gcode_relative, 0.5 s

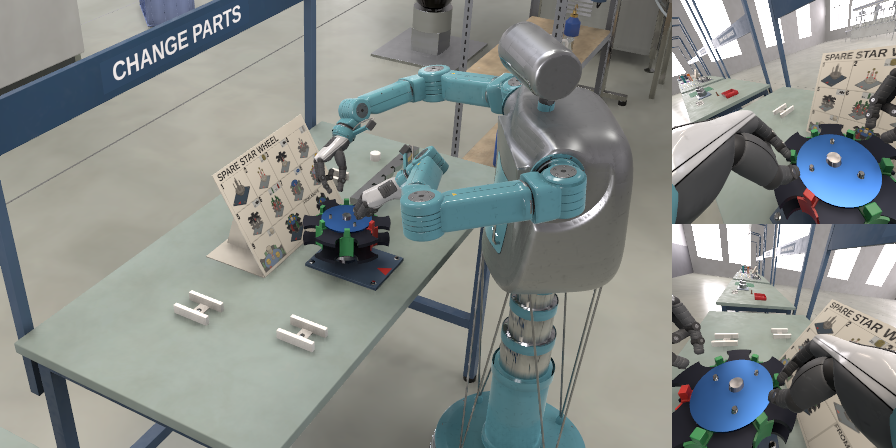R 534 -153 186, -19 49 -85, 91 42 4, 6, tips 15 32 125, 15 62 125, 6 44 74. L 458 -18 187, 31 -37 -88, -82 -56 -5, 6, tips 15 -32 124, 16 -62 125, 6 -44 74. Base. Camera 541 1841 1348, -1 -84 -54, -100 0 1

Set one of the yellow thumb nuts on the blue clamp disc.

T1 G91 G1 X-34.1 Y-38.2 Z-14.8 A-6.3 B-2.3 C1.0 S25.2
T1 M100 (thumb) -0.4 -13.8 0.5
T1 M100 (index) -0.1 13.7 0.2
T2 G91 G1 X-5.2 Y45.7 Z27.8 A4.9 B4.0 C-7.2 S6.1
